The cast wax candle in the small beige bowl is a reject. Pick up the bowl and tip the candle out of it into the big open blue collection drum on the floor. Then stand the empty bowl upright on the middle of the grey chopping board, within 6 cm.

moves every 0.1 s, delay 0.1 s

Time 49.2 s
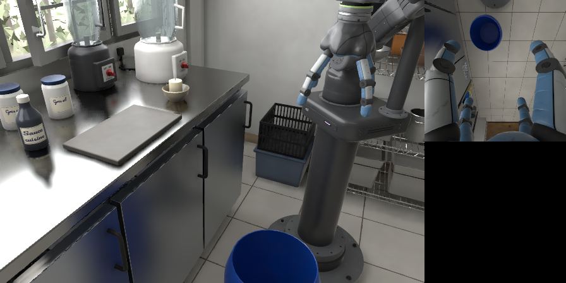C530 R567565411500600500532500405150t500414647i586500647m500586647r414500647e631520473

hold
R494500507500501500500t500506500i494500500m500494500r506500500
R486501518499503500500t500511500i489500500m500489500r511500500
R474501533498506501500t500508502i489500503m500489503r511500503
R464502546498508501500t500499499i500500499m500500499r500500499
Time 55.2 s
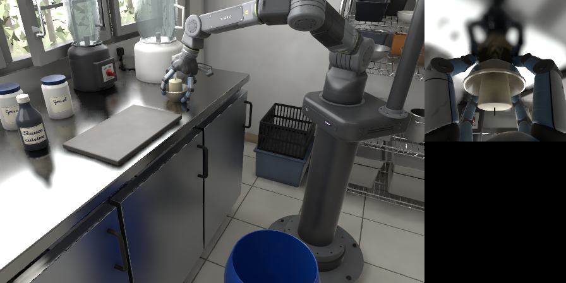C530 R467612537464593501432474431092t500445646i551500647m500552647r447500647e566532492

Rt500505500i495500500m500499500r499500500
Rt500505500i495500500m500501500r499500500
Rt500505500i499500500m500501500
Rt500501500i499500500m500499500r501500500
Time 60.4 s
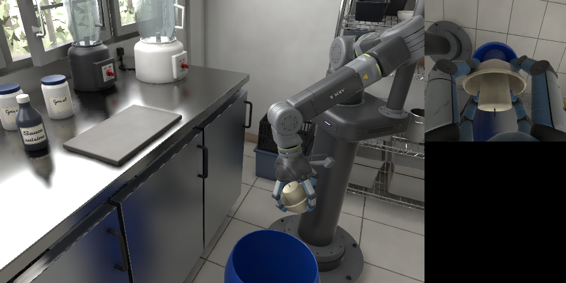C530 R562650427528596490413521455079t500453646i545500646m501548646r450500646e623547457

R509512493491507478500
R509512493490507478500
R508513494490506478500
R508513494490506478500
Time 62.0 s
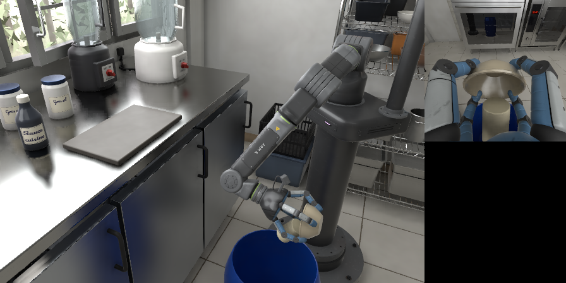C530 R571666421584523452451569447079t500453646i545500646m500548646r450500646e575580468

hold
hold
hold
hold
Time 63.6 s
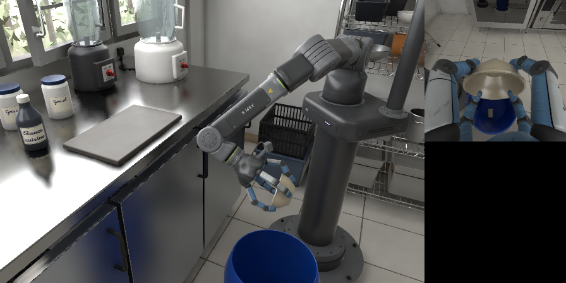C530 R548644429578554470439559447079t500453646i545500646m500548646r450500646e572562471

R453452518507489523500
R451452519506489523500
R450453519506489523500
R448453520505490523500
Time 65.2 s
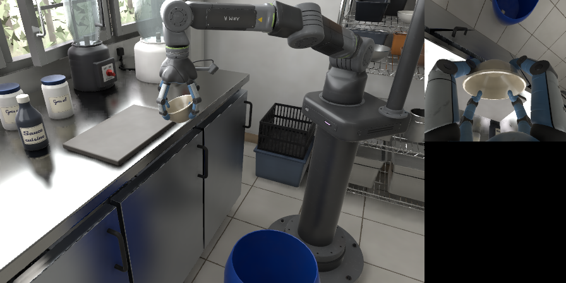C530 R475594459496600499438497422079t500453646i545500646m500548646r450499646e565543486

R433501528496489524500
R435511526496489522500
R444523520496492518500i483500496m501485497r514499498
R454531515497495512500
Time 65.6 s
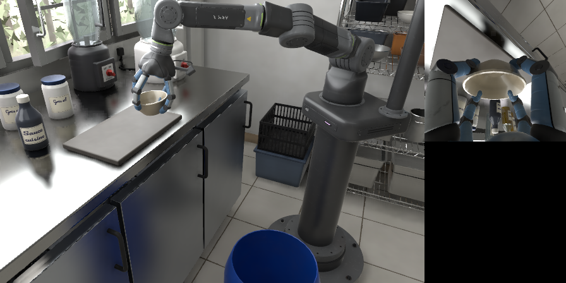C530 R453595468472596493451480415079t500453646i545500646m500548646r450499646e560544491

R468532508498497507500
R479529504
R490520500
hold
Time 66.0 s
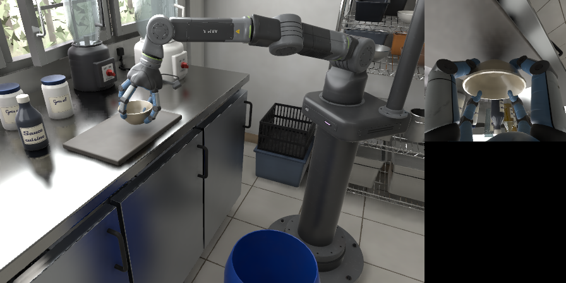C530 R443604471465593490456475414079t500453646i545500646m500548646r450499646e554551496

hold
hold
hold
hold
R500501500
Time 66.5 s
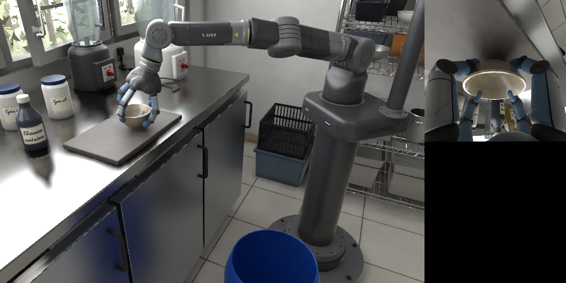C530 R442606471465593490456474414079t500453646i545500646m500548646r450499646e553553496

R499503500
R499505500
R500506500
R500506500
R500505500
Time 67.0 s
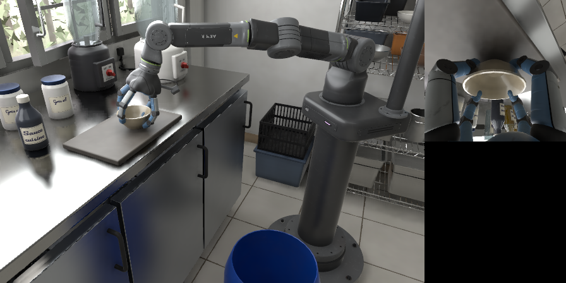C530 R442607471465593490456474414079t500453646i545500646m500548646r450499646e553554496

R500504500
hold
hold
hold
R500500500
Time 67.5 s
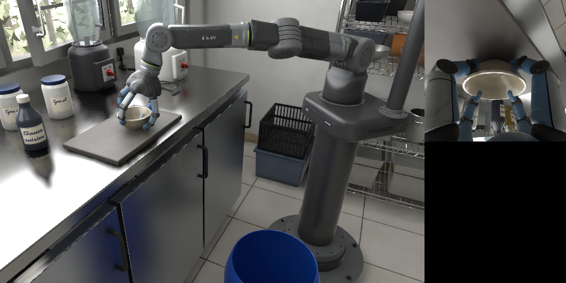C530 R442608471465593490456474414079t500453646i544500646m500548646r450499646e553554496

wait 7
Ri484499497r513500499
Rt500505499i492499499m501493499r506500500
Rt500499500i500500501m500500501r501500500
Ri501500500m500501500r499500500
Rt500498500i502500500m500501500r499500500
Rt500498500m500502500r498500500
Rt500497500i503500500m500503500r497500500
Rt500491500i511500500m500509500r491500500
Rt500486500i516500500m500513500r487500500
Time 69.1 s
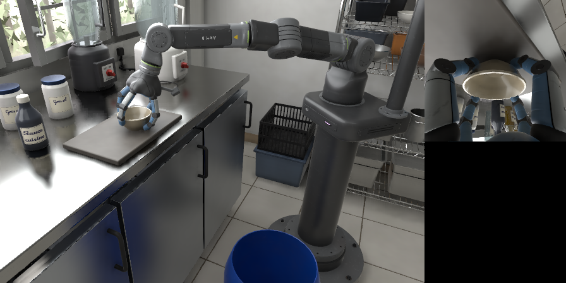C530 R442608471465593490456474414087t500449646i548500646m500552647r446499646e553554496

Rt500484500i518500500m500515500r485500500
Rt500486500i516500500r491501500
Rt500490500i514500500r496501500
Rt500493500i512500499
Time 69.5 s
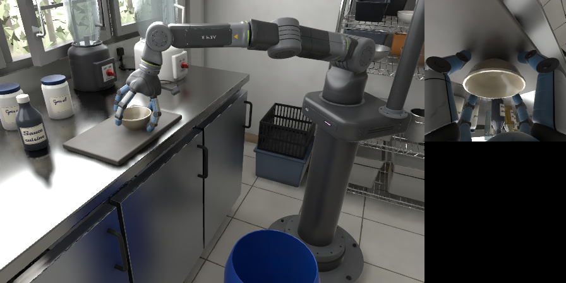C530 R442607471465593490456474414118t500433646i563501647m500567647r432500647e553554496

Ri510499499
Ri509499499
Ri507498499
Rt500499500i506498499
R501500500500500501500i505498499
R502493501499500503500t500500499i504498499
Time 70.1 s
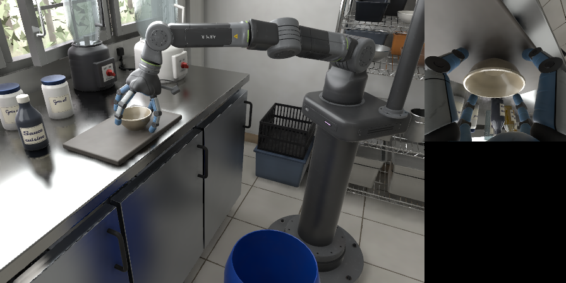C530 R442607471465593490456474414123t500429647i571501646m500568647r432500647e553554497

R505480502498500505500t500504501i496499501m500495501r505500501
R510464503498500507500t500509501i487500502m500490501r511500501
R517453506498500507500t500510501i484500502m500488501r512500501
R525451508498500506500t500499499i499500499m500504499r496500499
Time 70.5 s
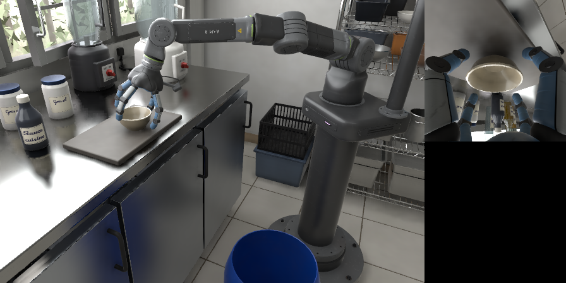C530 R443602471461592489457471414115t500433647i569500647m500564647r436500647e558548492

R532454511498501505500t500495499i505500499
R538459514
R539466514499500502500
R536473513500500501500
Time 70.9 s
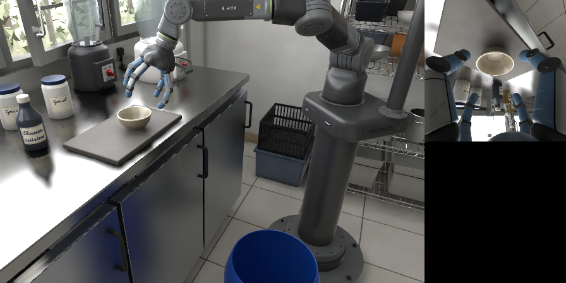C530 R452587474455589487459466415118t500432646i567500647m500567647r433500647e571532486

R527483510
R516491506
hold
R502499501
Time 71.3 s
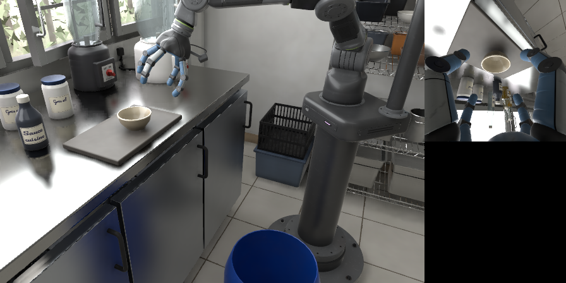C530 R461580477454588486459466415120t500432646i568500647m500568646r432500646e582523485

hold
hold
hold
hold
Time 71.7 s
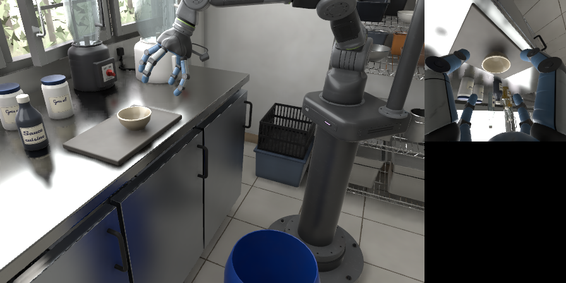C530 R462580478455588487459466415120t500432646i568500647m500568646r432500646e582523485

hold
hold
hold
hold
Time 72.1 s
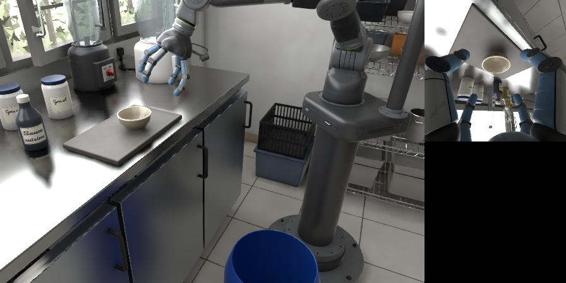C530 R462580478455588487459466415120t500432646i568500647m500568646r432500646e582523485

done
